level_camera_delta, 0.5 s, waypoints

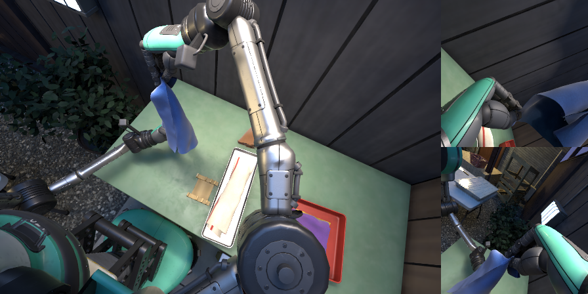R -115 341 327, -22 97 0, -89 -20 41, 0, tips 13 41 125, 26 47 125, 5 52 127, -13 47 122, -28 49 109. L -85 599 339, 81 -35 -47, -50 0 -87, 0, tips 14 -41 124, 21 -49 125, 4 -47 126, -13 -47 122, -28 -49 109. Base. Camera 1560, 5 90 43, 100 -5 0

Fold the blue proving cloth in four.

R529501488495514505500t504523491i493490495m499491496r500501500l500501500 L468485517517502518500t504478491i499512495m501506497r500499500l500500500 B500500500
